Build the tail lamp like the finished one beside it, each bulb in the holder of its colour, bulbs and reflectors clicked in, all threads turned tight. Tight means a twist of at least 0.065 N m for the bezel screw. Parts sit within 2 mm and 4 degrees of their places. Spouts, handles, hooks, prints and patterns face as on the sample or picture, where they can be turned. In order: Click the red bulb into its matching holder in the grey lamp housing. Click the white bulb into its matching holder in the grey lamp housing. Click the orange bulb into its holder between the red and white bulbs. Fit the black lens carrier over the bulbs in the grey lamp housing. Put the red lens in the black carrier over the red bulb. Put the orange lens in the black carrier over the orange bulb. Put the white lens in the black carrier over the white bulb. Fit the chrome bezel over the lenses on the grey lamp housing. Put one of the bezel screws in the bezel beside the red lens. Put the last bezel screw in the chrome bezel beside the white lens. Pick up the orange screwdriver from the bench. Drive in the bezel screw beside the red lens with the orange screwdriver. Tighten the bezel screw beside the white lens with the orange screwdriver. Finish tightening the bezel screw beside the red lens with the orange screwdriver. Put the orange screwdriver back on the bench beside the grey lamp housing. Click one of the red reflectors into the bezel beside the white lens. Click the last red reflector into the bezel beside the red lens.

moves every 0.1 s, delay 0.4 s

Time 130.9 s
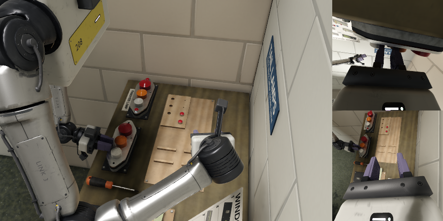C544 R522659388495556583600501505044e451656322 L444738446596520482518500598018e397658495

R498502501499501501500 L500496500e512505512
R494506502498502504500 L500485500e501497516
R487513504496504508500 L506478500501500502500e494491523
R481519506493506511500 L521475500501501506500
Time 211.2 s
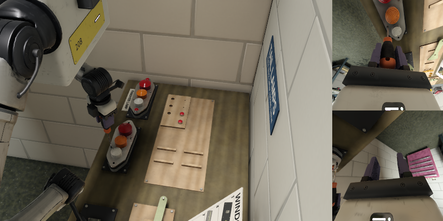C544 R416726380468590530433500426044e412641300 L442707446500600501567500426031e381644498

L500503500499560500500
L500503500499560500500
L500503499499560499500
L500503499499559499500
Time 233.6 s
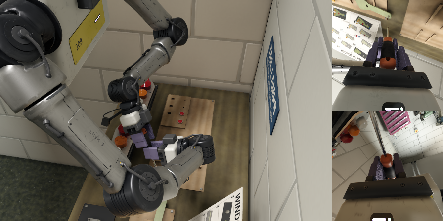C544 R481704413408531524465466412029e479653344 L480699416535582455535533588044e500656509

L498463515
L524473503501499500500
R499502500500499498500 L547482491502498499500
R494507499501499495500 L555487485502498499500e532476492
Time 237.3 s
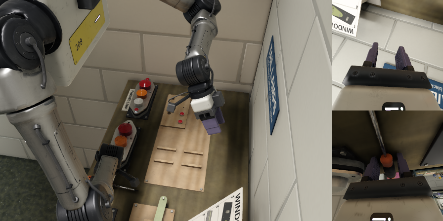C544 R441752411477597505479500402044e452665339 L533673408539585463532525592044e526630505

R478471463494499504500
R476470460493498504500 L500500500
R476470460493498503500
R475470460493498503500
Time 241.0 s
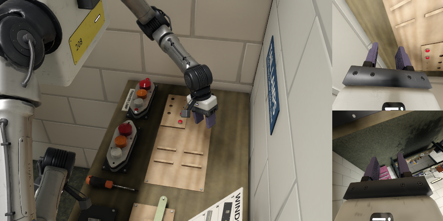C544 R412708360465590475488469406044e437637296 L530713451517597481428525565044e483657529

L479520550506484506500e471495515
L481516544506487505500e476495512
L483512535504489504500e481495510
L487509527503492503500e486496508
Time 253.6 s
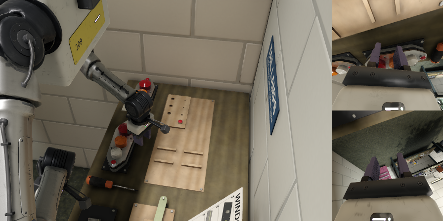C544 R412708360465590475488469406044e437637296 L474735452500600500444500417033e413666501

L529505527500480500500
L529504527501480500500
L529504527500480500500
L530504527500480500500
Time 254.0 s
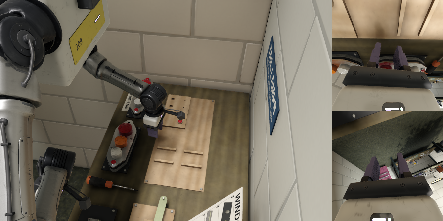C544 R412708360465590475488469406044e437637296 L488737464500600500473500404033e419668499

L530505528500480500500
L528504526501481500500
L526504523500482500500
L519507517500487500500
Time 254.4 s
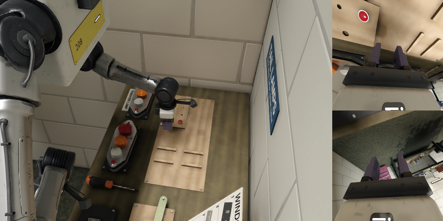C544 R412708360465590475488469406044e437637296 L498739474500600500498500400033e423670498

L511510511500492500500
L504508504
hold
hold
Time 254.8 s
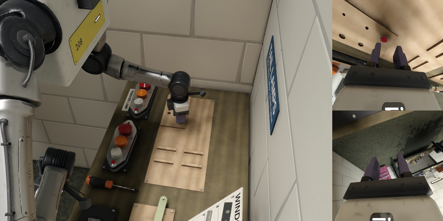C544 R412708360465590475488469406044e437637296 L511741486500600500528500404033e434673496

L499500500
hold
hold
hold
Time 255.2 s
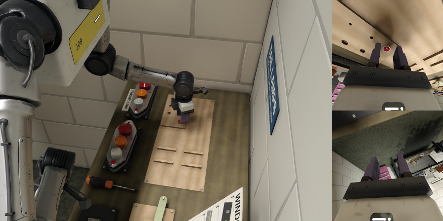C544 R412708360465590475488469406044e437637296 L513744488500600500532500405033e435673496

L500508500
L499516500
L499517500
L499512500
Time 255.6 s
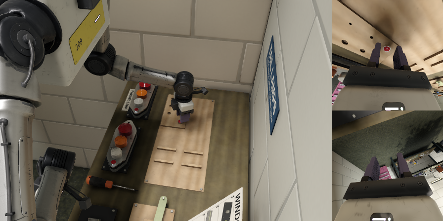C544 R412708360465590475488469406044e437637296 L512744488500600500532500405033e435673496

hold
L500502500
hold
hold
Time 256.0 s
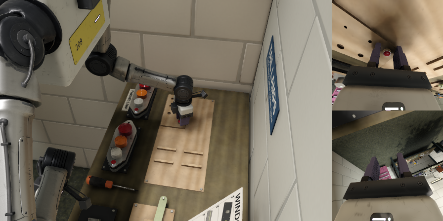C544 R412708360465590475488469406044e437637296 L512749488500600500532500405033e436673495

L500500500500500500467
hold
hold
hold
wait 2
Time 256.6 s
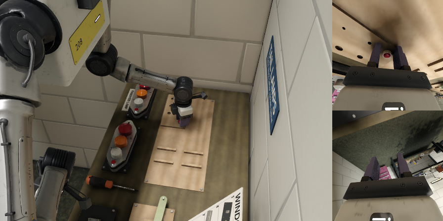C544 R412708360465590475488469406044e437637296 L512750488500600500532500405031e437673495

L500498500
L500491500
L498484500500499500500
L486483499500494500500
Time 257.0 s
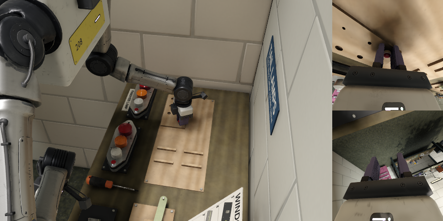C544 R412708360465590475488469406044e437637296 L512750488500600500532500405019e437673495

L471486498500488500500
L459491496500483500500
L455493496501481500500
L454494496501481500500
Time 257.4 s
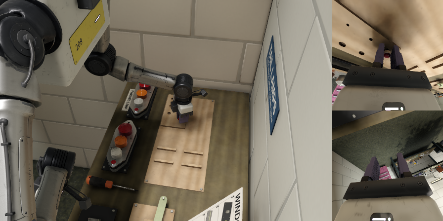C544 R412708360465590475488469406044e437637296 L512746488500600500533500406019e436673495

L454494496500481500500
L453495496500480500500
L454495496500480500500e460479486
L454494496500481500500e461478503
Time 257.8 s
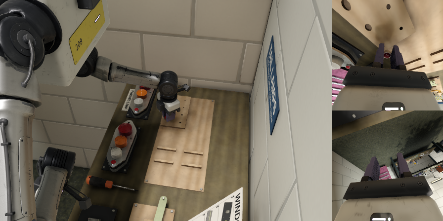C544 R412708360465590475488469406044e437637296 L495742486500600500554500416019e420670490

L454494497500481500500e462476509
L456495497500481500500e465475509
L460497495499483500500e471477510
L474504497500489500500e484487514
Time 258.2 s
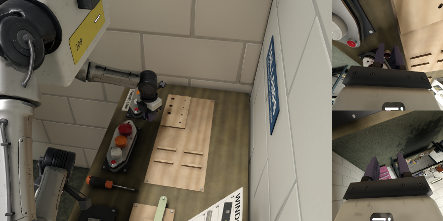C544 R412708360465590475488469406044e437637296 L474739484500600500578500437019e399660482

L488511499500495500500e497497511
L498510500e502502505
hold
hold
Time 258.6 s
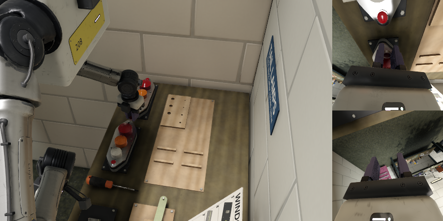C544 R412708360465590475488469406044e437637296 L458738483500600500590500456019e387651486

hold
hold
L500501500
L499503500500500501500
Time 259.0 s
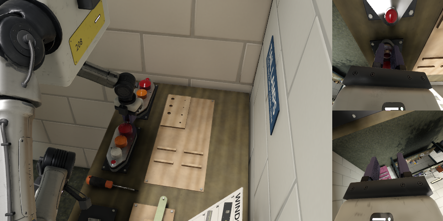C544 R412708360465590475488469406044e437637296 L457741483500600500590500457019e388652488

L499504500
L499504500
L500504500
L500504500
L500503500
hold
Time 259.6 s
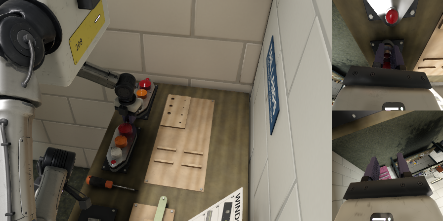C544 R412708360465590475488469406044e437637296 L457742483499600500590501457019e388652487

L500501500
hold
hold
L500503500
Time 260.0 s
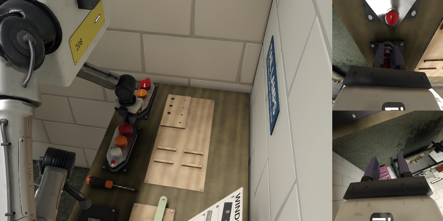C544 R412708360465590475488469406044e437637296 L457743483499600500590501457019e389653487

L500505500
L500506500
L500508500
L500509500
L500511500
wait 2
L499508500
L499505500
L500502500
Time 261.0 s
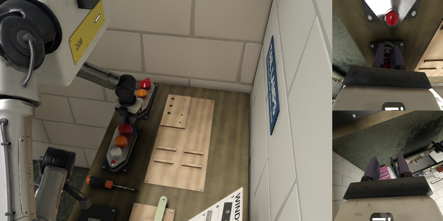C544 R412708361465590475488469406044e437637296 L457743483499600500590501457019e389653488

L500500500
L500499500
hold
hold
L500499500500500500512
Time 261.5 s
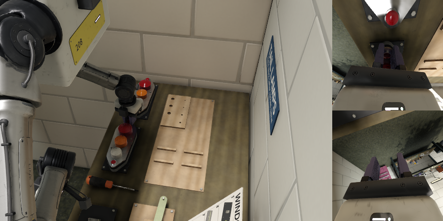C544 R412708360465590475488469406044e437637296 L457743483499600500590501457019e389653487

hold
hold
hold
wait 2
L499495500
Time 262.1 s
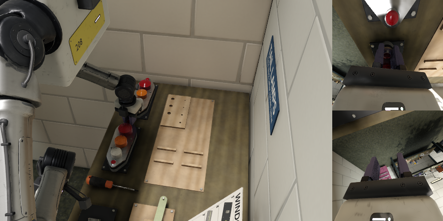C544 R412708360465590475488469406044e437637296 L457743483499600500590501457024e389653487

L499485500
L493474503
L483465507
L474461511
L471461512e470465511
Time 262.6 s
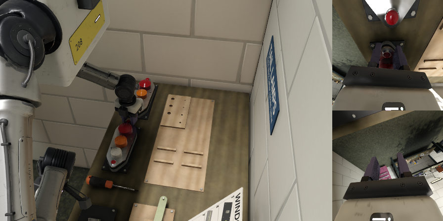C544 R412708360465590475488469406044e437637296 L457742483499600500590501457031e389652487

L475466510
L482475507
L490486504
L496494502
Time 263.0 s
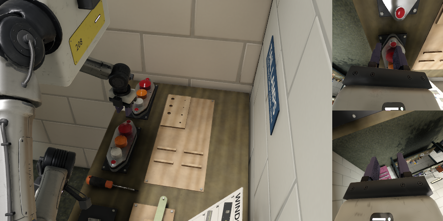C544 R412708360465590475488469406044e437637296 L451729485499600500590501457031e380644488

hold
hold
hold
hold
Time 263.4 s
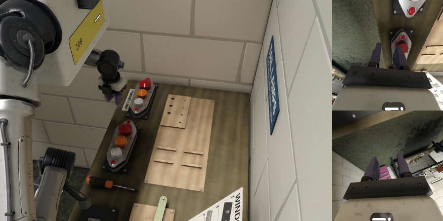C544 R412708360465590475488469406044e437637296 L443718488499600500590501457031e372634491

hold
hold
hold
hold
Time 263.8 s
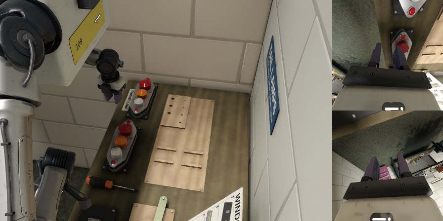C544 R412708360465590475488469406044e437637296 L443718488499600500590501457031e372633491

hold
hold
hold
hold
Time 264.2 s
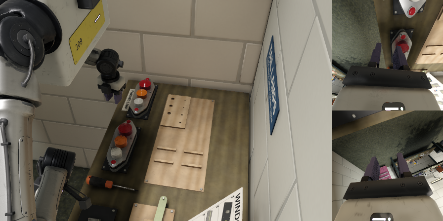C544 R412708360465590475488469406044e437637296 L443718488499600500590501457031e372633491

done
